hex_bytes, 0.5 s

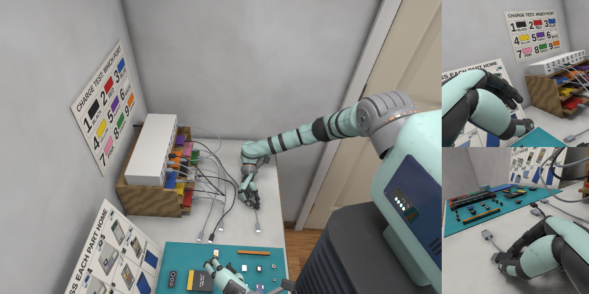R 127 866 563, 46 56 -69, -82 -3 -58, 3, tips 15 28 105, 14 50 106, 5 36 55. L 5 667 265, -17 69 70, 84 47 -26, 26, tips 13 -20 104, 18 -58 105, 4 -58 105. Base. Camera 875, 0 71 70, 100 0 0

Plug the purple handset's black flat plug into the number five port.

8787FB7A1800800800FFF7F27CE80A7EE82E80E80180E800800800800800800800AD0800800800800800800800800800800800800
